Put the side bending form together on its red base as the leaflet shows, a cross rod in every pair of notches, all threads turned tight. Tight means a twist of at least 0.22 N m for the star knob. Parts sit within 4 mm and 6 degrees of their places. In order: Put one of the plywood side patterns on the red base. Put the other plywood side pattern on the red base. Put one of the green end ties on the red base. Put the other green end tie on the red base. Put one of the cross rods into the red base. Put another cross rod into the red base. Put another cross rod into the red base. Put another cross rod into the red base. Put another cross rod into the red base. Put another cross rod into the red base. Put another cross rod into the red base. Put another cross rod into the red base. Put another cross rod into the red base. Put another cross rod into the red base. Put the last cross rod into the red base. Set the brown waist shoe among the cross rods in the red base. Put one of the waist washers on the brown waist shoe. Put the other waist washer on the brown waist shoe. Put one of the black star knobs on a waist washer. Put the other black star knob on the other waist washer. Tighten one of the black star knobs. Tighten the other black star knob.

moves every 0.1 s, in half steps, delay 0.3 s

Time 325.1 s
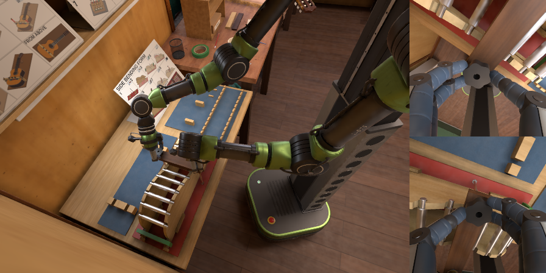C556 R431708372501600506511494599026t500478644i512521646m488521647e514639416 L472708356501600494493506600026t500522644i512478646m488481646e560656332

hold
hold
hold
R504494499
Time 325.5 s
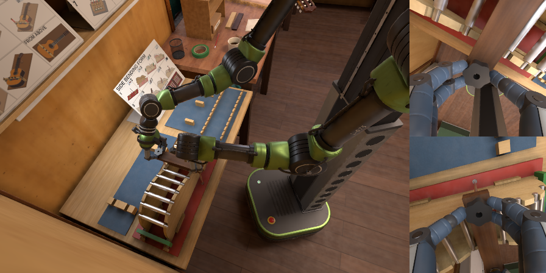C556 R431708372503600504554495584026t500478644i512521646m488521647e519642417 L472708356500600495496505600026t500522644i512478646m488481646e559655332

Rt500525489m500478491
R504496499501528501500 L501496501500528500500
R504496502501568501500 L501496501500568500500
R503494500500580500500 L501496501500580500500
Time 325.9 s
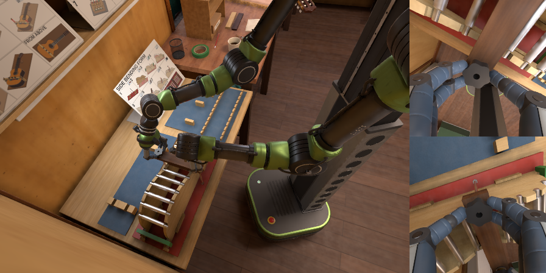C556 R431708372503600504556495583026t500478644i512521646m488522647e519643417 L472708356500600495496505600026t500522644i512478646m488481646e559655332

R503494500499562501500 L501496501501562501500
Rt500525490i500483493m500476491
hold
hold
